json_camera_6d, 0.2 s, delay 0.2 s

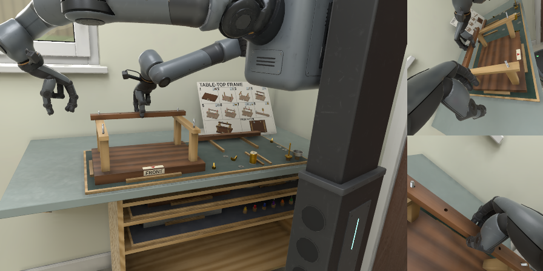R -244 -88 1103, -6 96 29, -40 -28 87, 24, tips 16 25 123, 25 66 125, 6 66 125, -13 42 57. L -432 -82 862, -4 96 28, -53 22 -82, 45, tips 16 -16 124, 26 -77 125, 6 -77 124, -13 -41 66. Base. Camera 432, 4 -96 -29
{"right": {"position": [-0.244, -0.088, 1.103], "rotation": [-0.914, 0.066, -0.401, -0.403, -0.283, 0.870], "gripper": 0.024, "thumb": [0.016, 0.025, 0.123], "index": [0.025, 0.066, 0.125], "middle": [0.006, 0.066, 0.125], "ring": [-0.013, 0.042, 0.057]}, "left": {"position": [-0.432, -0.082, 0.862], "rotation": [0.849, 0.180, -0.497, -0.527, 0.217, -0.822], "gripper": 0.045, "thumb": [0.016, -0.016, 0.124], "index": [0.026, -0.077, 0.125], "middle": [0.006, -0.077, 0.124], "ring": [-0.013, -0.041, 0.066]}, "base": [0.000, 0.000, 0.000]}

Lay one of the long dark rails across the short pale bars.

{"right": {"position": [-0.244, -0.086, 1.104], "rotation": [-0.913, 0.067, -0.401, -0.403, -0.282, 0.870], "gripper": 0.026, "thumb": [0.016, 0.024, 0.123], "index": [0.025, 0.067, 0.125], "middle": [0.006, 0.067, 0.125], "ring": [-0.013, 0.041, 0.057]}, "left": {"position": [-0.432, -0.081, 0.863], "rotation": [0.849, 0.179, -0.497, -0.527, 0.217, -0.822], "gripper": 0.045, "thumb": [0.017, -0.015, 0.124], "index": [0.026, -0.077, 0.125], "middle": [0.006, -0.077, 0.124], "ring": [-0.013, -0.041, 0.066]}, "base": [0.000, 0.000, 0.000]}
